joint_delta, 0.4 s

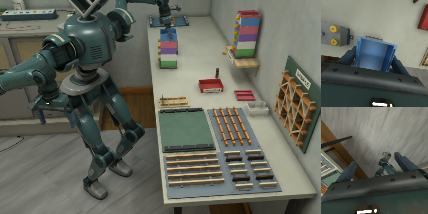R joints 108 91 -87 104 -85 110 -101, 342 -491 244, 1 1 -100, -90 -43 -1, 110. L joints 75 136 -66 133 100 -82 36, 183 505 222, 18 14 -97, 60 -80 0, 91. Torso joints 366. Base. Camera 1183 -986 960, -48 65 -59, 81 58 -1

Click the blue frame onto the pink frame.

R502495502501501505506500 L500498470502480520500490 T499 B500500500
